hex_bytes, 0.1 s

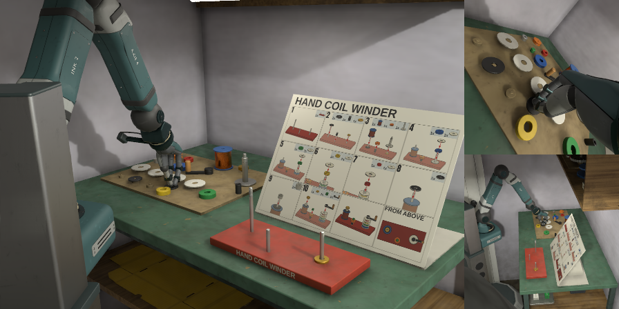R -182 469 1325, 0 100 0, 39 0 92, 0, tips 15 42 124, 24 49 125, 6 50 125. Base. Camera 495, -1 29 96, 100 4 0

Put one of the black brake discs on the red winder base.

7B97EC7FC7F8804826FFF8008008008008008007FD7F37F9800800800
